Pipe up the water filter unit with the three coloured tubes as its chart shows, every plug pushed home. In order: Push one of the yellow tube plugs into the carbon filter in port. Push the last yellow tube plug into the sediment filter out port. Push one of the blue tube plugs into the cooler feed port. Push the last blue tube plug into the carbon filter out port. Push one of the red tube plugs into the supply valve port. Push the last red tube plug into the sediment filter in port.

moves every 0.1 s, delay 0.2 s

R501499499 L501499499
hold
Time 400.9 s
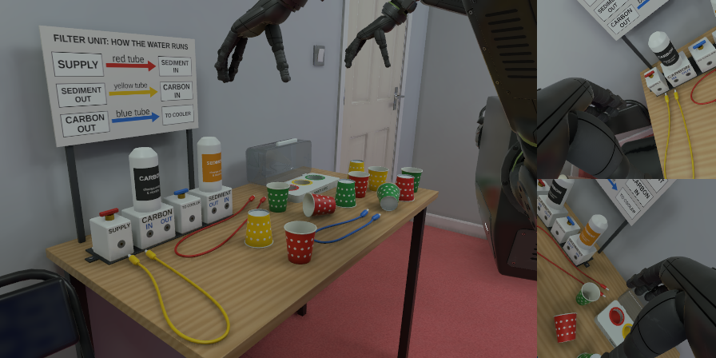C516 R565495504500600500407500538081t513490603i518589604m503590605r489590602l476588586e655476480 L496502408500600500592500462081t513510603i518411604m503410605r489410602l476412586e539465326

Li501500500r500509501l500502501
Lm501500500r500536496l502520506
Li502500500m502500500r502554473l505545497
L500500498r502545457l506552474
Lr502522461l504534460
hold
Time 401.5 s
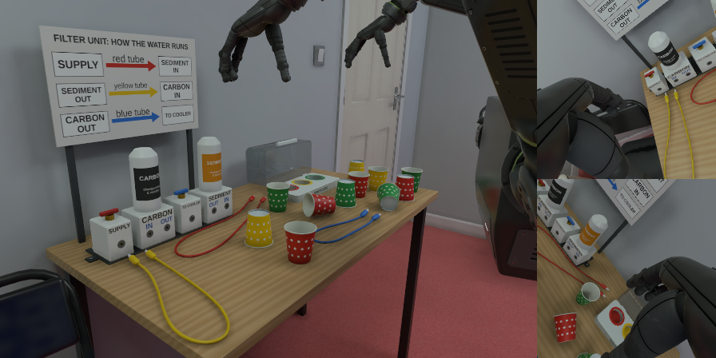C516 R565495505500600500407500538081t513490603i518589604m503590605r489590602l476588586e655476480 L496502408500600500592500462081t513510603i519411604m505410605r490456589l479445590e539465326

Ll500500487
Lr500500498l501500498
R501497498 L501497499r500500498l500500498
R501492498e500492500 L501492499e500493500
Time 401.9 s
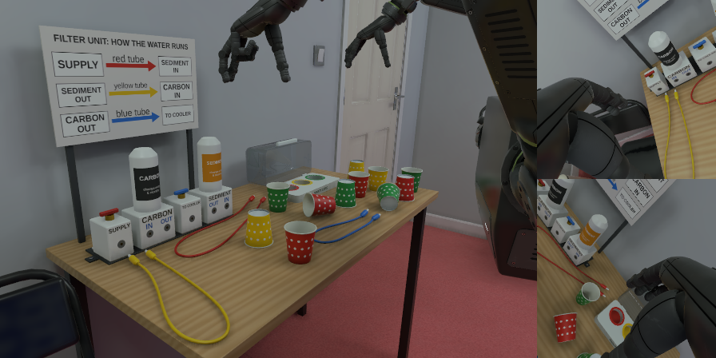C516 R565495505500600500407500538081t513490603i518589604m503590605r489590602l476588586e655476480 L496502407500600500592500462081t513511603i520411604m505410605r491467558l482468553e539465325

R500484498e500484500 L501484499e500485500
R500476498e499476500 L501476498r500500499e500477500
R501469498e498472500 L501469498r500499499e500473501
R501466499e498471500 L501466498e500472501
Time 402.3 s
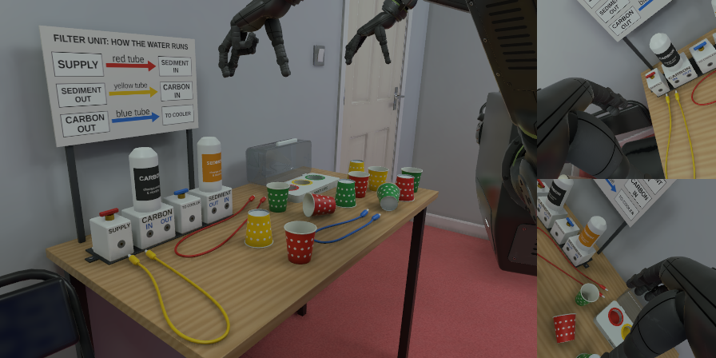C516 R564491504500600500407500538081t513490603i518589604m503590605r489590602l476588586e655472479 L496498408500600500592500462081t513511603i520411604m505410605r491467557l482467551e539461326

R501467499e498471500 L501468499e500472501
R501470499e499472500 L501471499e500473501
R501472499e500473500 L501473499e500473501
R501473498e500473500 L501473499e500473500
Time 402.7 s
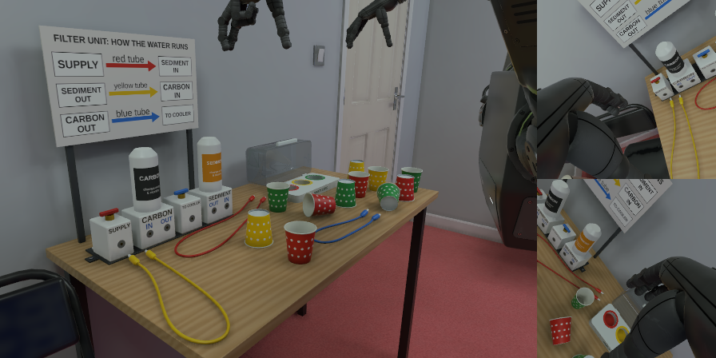C516 R565480504500600500407500538081t513490603i518589604m503590605r489590602l476588586e654462479 L496487408500600500592500462081t513511603i520411604m505410605r491466556l482467551e539452326

R501473498e500473500 L501473498e499473500
R500473498e500473500 L501473498e499473500
R500472499e499473500 L500473498e499473500
R500473499e499473500 L500473499e500473500
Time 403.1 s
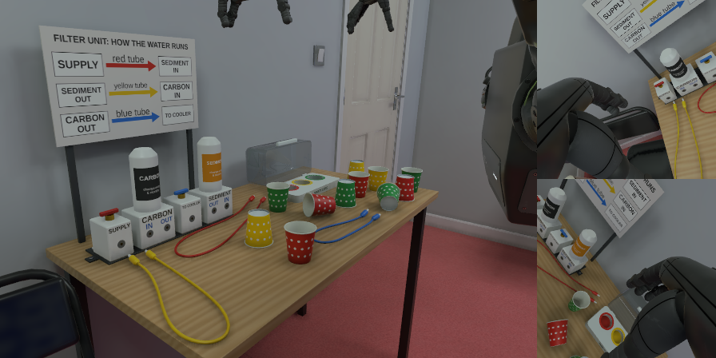C516 R565472504500600500407500538081t513490603i518589604m503590605r489590602l476588586e654453479 L496479407500600500592500462081t513511603i520411604m505410605r491466556l482467551e539443326

R501474499e500474500 L500475499e500473500
R501480498e502475501 L501480499e499474499
R501487498 L501487498
hold
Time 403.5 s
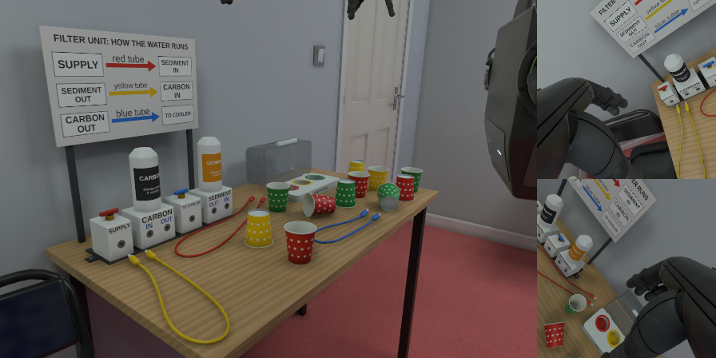C516 R564463505500600500407500538081t513490603i518589604m503590605r489590602l476588586e655445479 L496471408500600500592500462081t513511603i520411604m505410605r491466556l482467551e539434326

hold
hold
L501499499
hold
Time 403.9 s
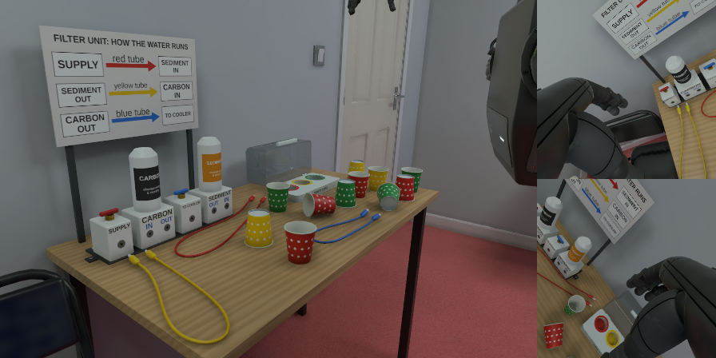C516 R564462504500600500407500538081t513490603i518589604m503590605r489590602l476588586e655443480 L496469407500600500592500462081t513511603i520411604m505410605r491466556l482467551e539432325

hold
B501499498
B504496490
B510491477
B516485462
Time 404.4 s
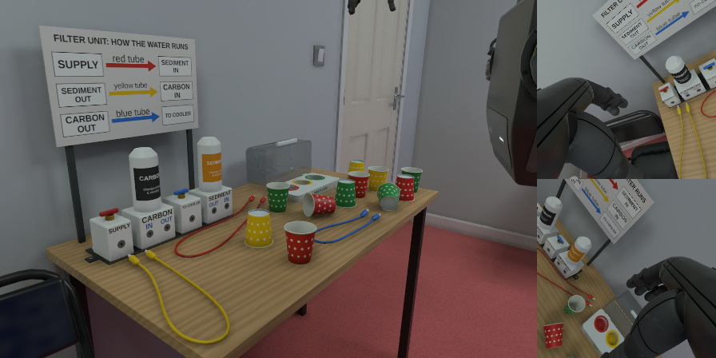C516 R565462505500600500408500538081t513490603i518589604m503590605r489590602l476588586e655443480 L496469408500600500592500461081t513511603i520411604m505410605r491466556l482467551e538432327

B521479450
B525475439
B528471431
B530468425
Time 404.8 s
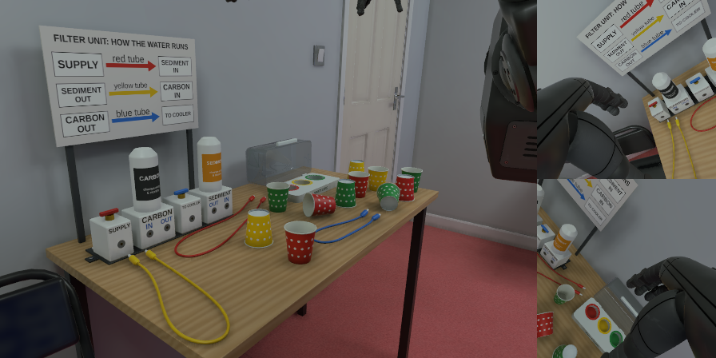C516 R575462518500600500413500549081t513490603i518589604m503590605r489590602l476588586e664443484 L496469430500600500587500451081t513511603i520411604m505410605r491466556l482467551e528432348

B531467422
R503499499 B531467421
B530468424
B528471429
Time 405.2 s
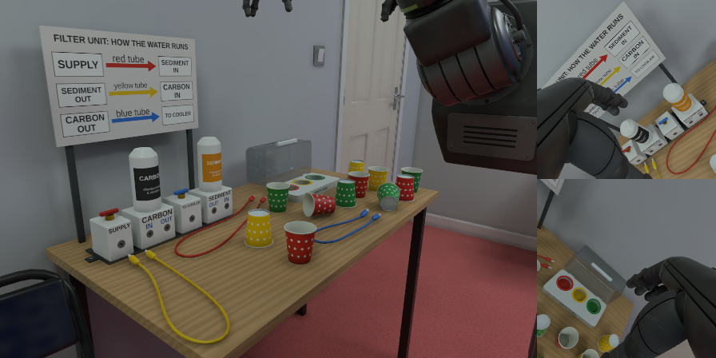C516 R600462542500600500425500566081t513490603i518589604m503590605r489590602l476588586e680443488 L504469473500600500575500433081t513511603i520411604m505410605r491466556l482467551e517432386

B525474437
B521479448
B516484461
B511490474
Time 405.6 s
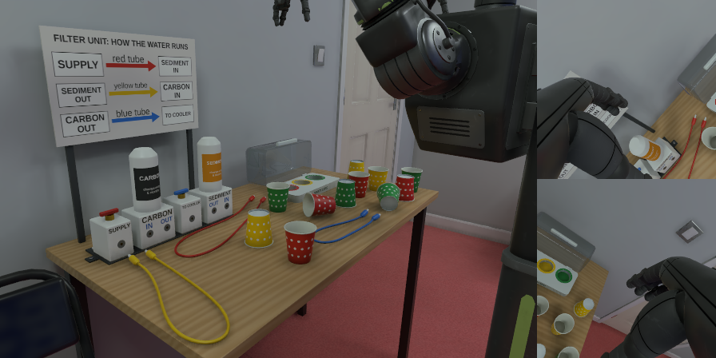C516 R627462557500600499440500580081t513490603i518589604m503590605r489590602l476588586e694443489 L519469508500600499560500420081t513511603i520411604m505410605r491466556l482467551e514432418

B505495487
hold
hold
hold
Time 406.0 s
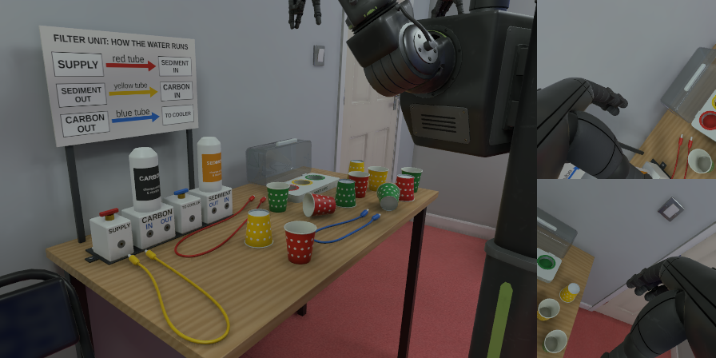C516 R637462561500600500445500584081t513490603i518589604m503590605r489590602l476588586e697443489 L526469519500600500555500416081t513511603i520411604m505410605r491466556l482467551e514432426

hold
hold
L497522500t500495501i500508501m500505500
L494544498t500490501i500513501m500511500e482514504
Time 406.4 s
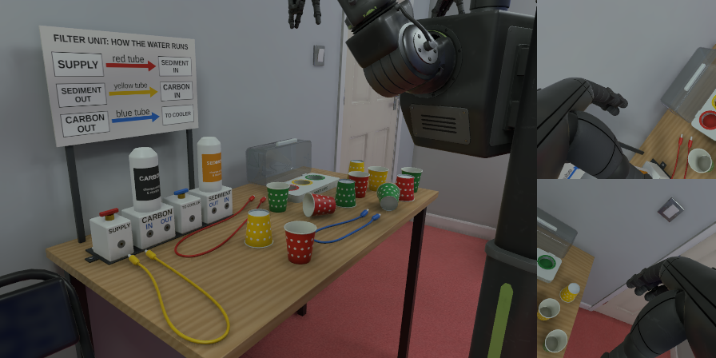C516 R636462560500600500445500583081t513490603i518589604m503590605r489590602l476588586e697443489 L525469519500600500555500416081t513511603i520411604m505410605r491466556l482467551e515432427

L492563498t500489501i500514501m500512500e475520507
L491568499t500487500i500511500m500512500e470526511
L492570500t500488500i500511500m500512500e474525513
L493570500t500488500i500511500m500512500
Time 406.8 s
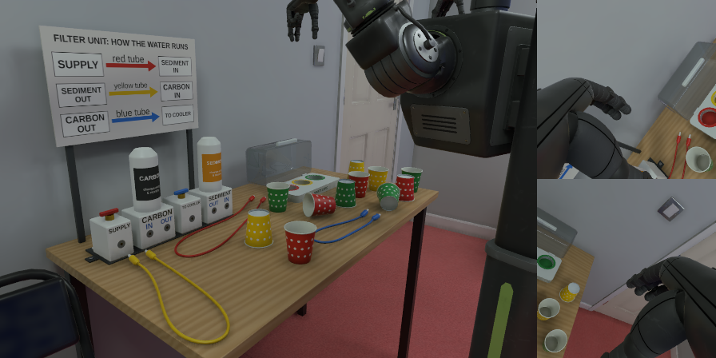C516 R636462560500600500445500583081t513490603i518589604m503590605r489590602l476588586e697443489 L524483519500600500555500416065t513500605i520425606m505421605r491466556l482467551e508437429

L493570499t500487500i500511500m500512500
L493569499t500488500i500505500m500512500e479529518
L492569499t500491500i500506500m500505500e478534520
L492570499t500497500m500505500e474542521
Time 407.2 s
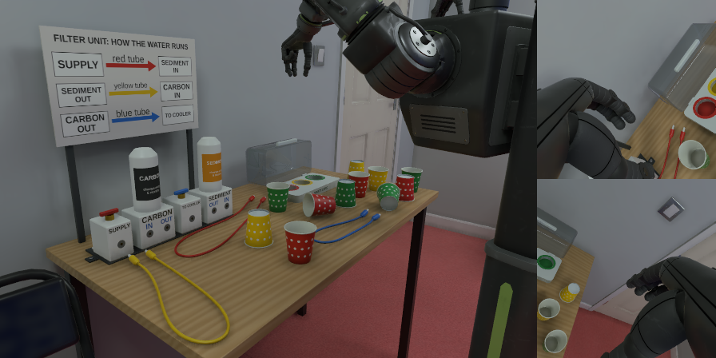C516 R636462560500600500445500583081t513490603i518589604m503590605r489590602l476588586e697443489 L521506519500600500555500416036t513486605i520438606m505436605r491466556l482467551e501445434

L492570499t500501500i500502500m500501500e477544521
L492570499t501491498i500506499m500507499r500500498l500500499e476551519
R500499498 L492569499t500498500i500501500m500501500r500500499
L492569499t500493499i500504499m500504499e482553516
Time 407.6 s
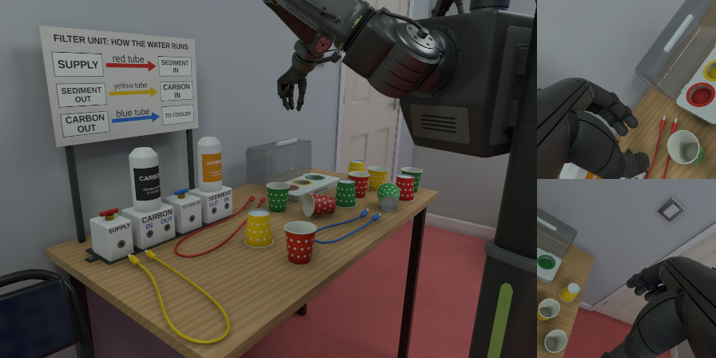C516 R636462560500600500445500583081t513490603i518589604m503590605r489590602l476588586e697443489 L518529520500600499555500416026t513481605i520442606m505442605r491466556l482467551e493459440

L491567498t499503501i500498500m500498500r500500501l501500500e485553513
L488564496501498500500e488551510
L483556490501493500500e486550498
L476545482502488500500e486543488
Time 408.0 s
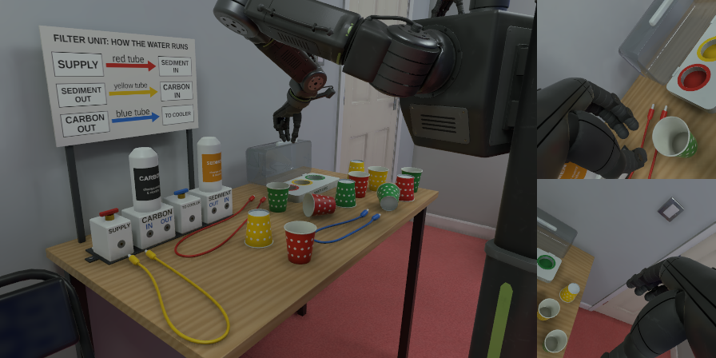C516 R636462560500600500445500583081t513490603i518589604m503590605r489590602l476588586e697443489 L516552520500600499555499416019t513476604i520444605m505444605r492466555l482467550e488476445

L468532472502481500500e485533477
L460520464503476500500e486521469
L455511457503472500500e487512463
L451505453503469500500e488507458
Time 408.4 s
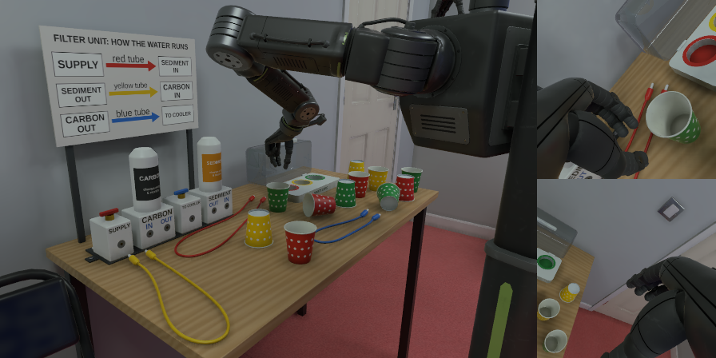C516 R636462560500600500445500583081t513490603i518589604m503590605r489590602l476588586e697443489 L508566514500600501566501425023t512479605i520443605m505443605r492466556l482467550e483488439

L450502451503467499500e490505456
L449501450503467499500
L449501450503466500500
L449501450503466500500
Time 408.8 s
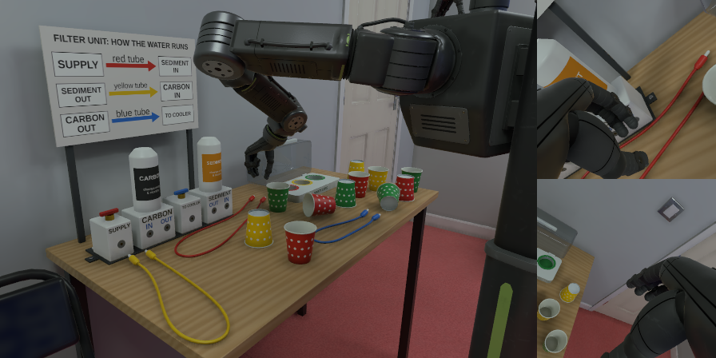C516 R636462560500600500445500583081t513490603i518589604m503590605r489590602l476588586e697443489 L492568499500600505588502452023t512479605i520443605m505443605r492466556l482467550e480490424

L449503450503466500500e499506459
L449504450503467500500e501504463
L450508450502467500500
L451512451501467501500
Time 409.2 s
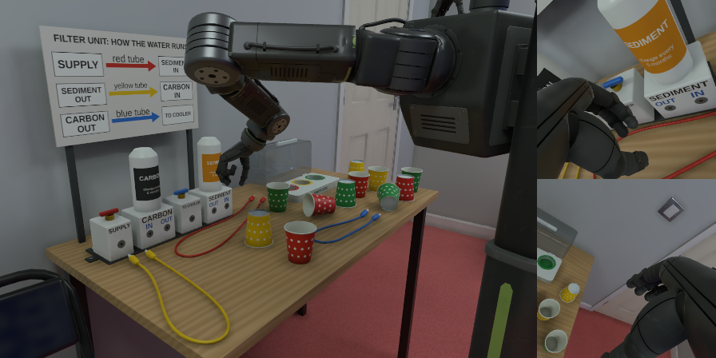C516 R636462560500600500445500583081t513490603i518589604m503590605r489590602l476588586e697443489 L475569483498600509599503488023t512479605i520443605m505443605r492466556l482467550e479493410

L453517451501467501500
L454521452501468501500
L455523452501468501500
L456525453500469501500e501507494
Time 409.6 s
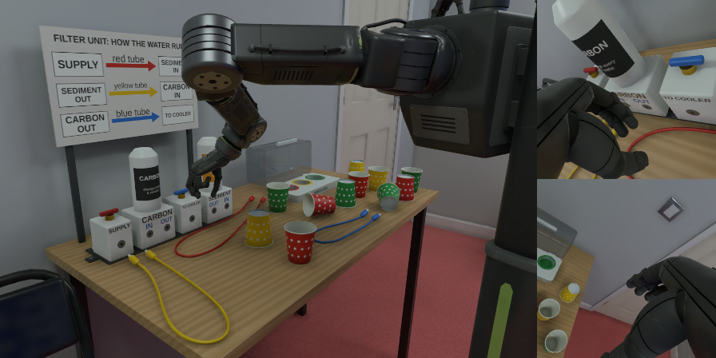C516 R636462560500600500445500583081t513490603i518589604m503590605r489590602l476588586e697443489 L459574467495599510597503525023t512479605i520443605m505443605r492466556l482467550e480496401

L459527455500471501500e500507501
L463529460500474501500e499506507
L469532468500478501500
L476532475500483501500
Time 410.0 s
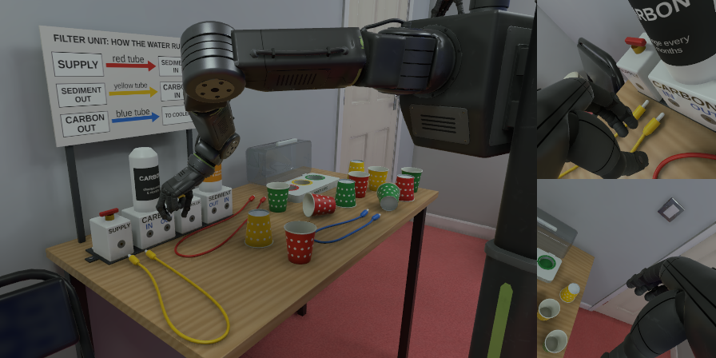C516 R636462560500600500445500583081t513490603i518589604m503590605r489590602l476588586e697443489 L445582452491599508583503556023t512479605i520443605m505443605r492466556l482467550e480498400

L485523484500489501500
L493512492
hold
hold
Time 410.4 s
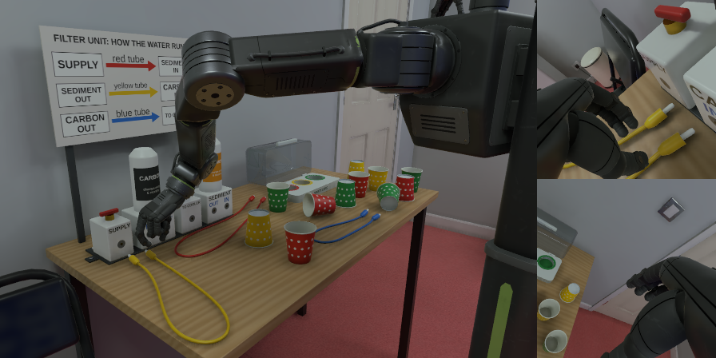C516 R636462560500600500445500583081t513490603i518589604m503590605r489590602l476588586e697443489 L437592444490599506571503571023t512479605i520443605m505443605r492466556l482467550e480501404

hold
L501500500
L500504504500501500500
L497511511501503501500e500508510
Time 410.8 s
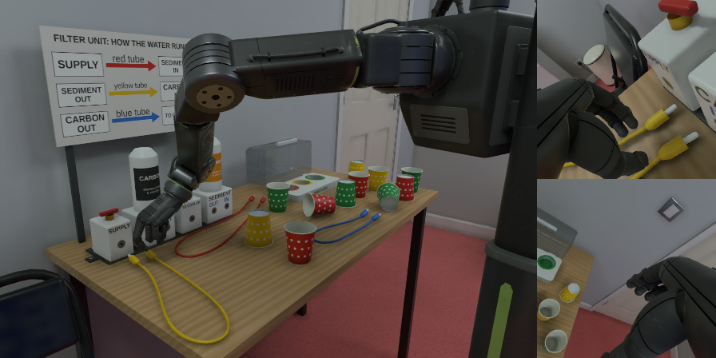C516 R636462560500600500445500583081t513490603i518589604m503590605r489590602l476588586e697443489 L437592444489599506570503571023t512479605i520443605m505443605r492466556l482467550e480502404

L495517515501504501500e500515515
L496520514e501517515
L498520509501502501500
L499517504
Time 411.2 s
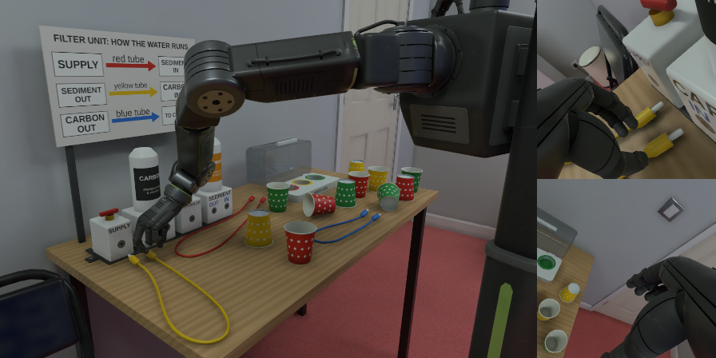C516 R636462560500600500445500583081t513490603i518589604m503590605r489590602l476588586e697443489 L435597448489599507572503569023t512479605i520443605m505443605r492466556l482467550e480505408

L500513501
hold
hold
hold
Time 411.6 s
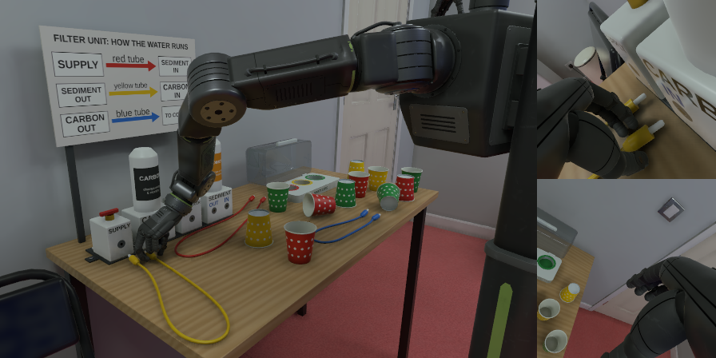C516 R636462560500600500445500583081t513490603i518589604m503590605r489590602l476588586e697443489 L435602449488599508573503568023t512478605i520443605m505443605r492466556l482467550e480508411

hold
Lt500497500i500502500m500502500
Lt500494500i500504500m500504500
Li500504500m500504500
Lt500494500i500504500m500504500
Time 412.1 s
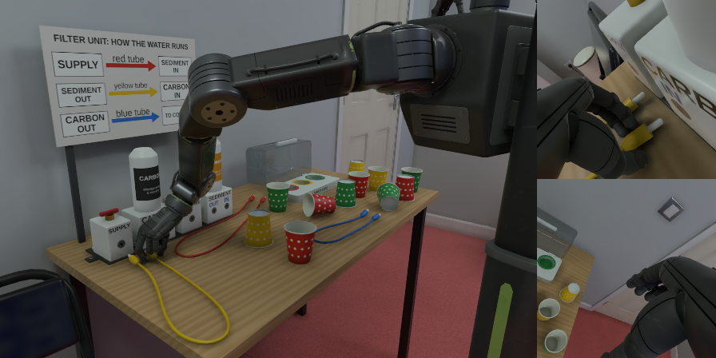C516 R636462560500600500445500583081t513490603i518589604m503590605r489590602l476588586e697443489 L435602449488599508573503568020t512477605i520444605m505444605r492466556l482467550e480508411

Lt500494499i500505500m500504500
Lt500494499i500505500m500504500
Li500505500m500505500
Lt501495499i500502500m500501500
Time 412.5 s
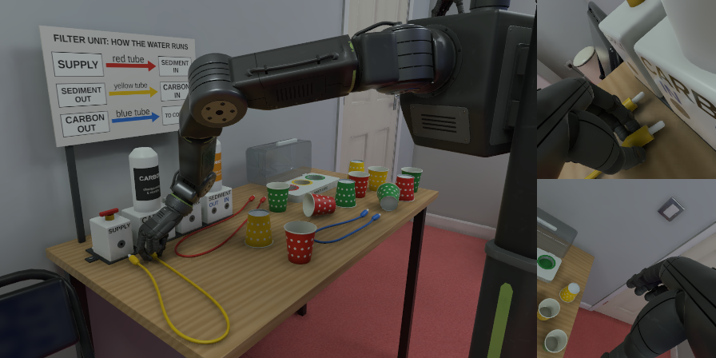C516 R636462560500600500445500583081t513490603i518589604m503590605r489590602l476588586e697443489 L435602449488599508573503568012t512473605i520449606m505449605r492466556l482467550e480508411

Lt501487496i499505498m500504498r500500498l500500499
Lt503478492i498509496m499507496l500500498
Lt503476490i498511495m499509495r500500497
Li498512495m499510495l501500498
